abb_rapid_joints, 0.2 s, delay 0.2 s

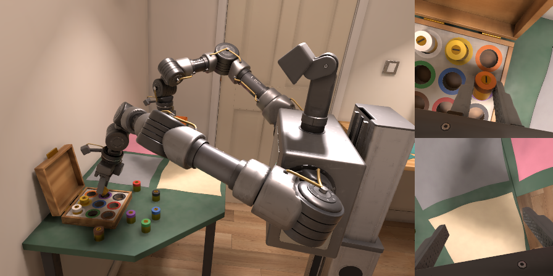R joints 126 29 -128 90 -72 31 145, 570 -304 150, 0 0 -100, 0 -100 0, 110. L joints 104 -14 -120 46 -68 16 -19, 690 -3 59, 31 4 -95, 13 -99 0, 28. Torso joints 599. Base. Camera 204 772 642, 15 -90 -40, -98 -19 7
T_ROB_R: MoveAbsJ [126.3,29.2,-128.1,89.6,-71.9,31.2,144.8], vmax, fine, tool0;
T_ROB_R: g_MoveTo 110.0;
T_ROB_L: MoveAbsJ [104.1,-14.0,-120.2,45.9,-67.8,16.0,-18.8], vmax, fine, tool0;
T_ROB_L: g_MoveTo 28.1;
Set_torso [599.0];
Set_base [0.0,0.0,0.0];

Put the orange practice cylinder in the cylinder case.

T_ROB_R: MoveAbsJ [126.3,29.3,-128.1,89.7,-71.9,31.2,144.8], vmax, fine, tool0;
T_ROB_L: MoveAbsJ [105.8,-9.5,-117.7,62.1,-64.6,-2.5,-8.9], vmax, fine, tool0;
T_ROB_L: g_MoveTo 0.1;
